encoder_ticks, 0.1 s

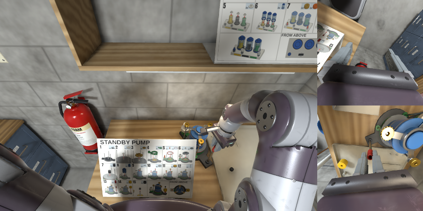R joints 13 4 21 116 0 38 60, 360 -258 190, 1 0 -100, 96 28 1, 17. L joints 69 -16 33 130 0 33 -52, 136 387 178, 0 -1 -100, -30 95 -1, 94. Torso joints 773. Base. Camera 22 2 774, 72 1 -69, 1 -100 0
2198,2094,2292,3368,2053,2480,2731,17,2835,1870,2424,3526,2051,2424,1456,94,773,0,0,2048

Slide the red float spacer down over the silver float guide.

2228,2138,2312,3351,2122,2459,2644,15,2834,1870,2424,3527,2050,2424,1457,94,773,0,0,2048
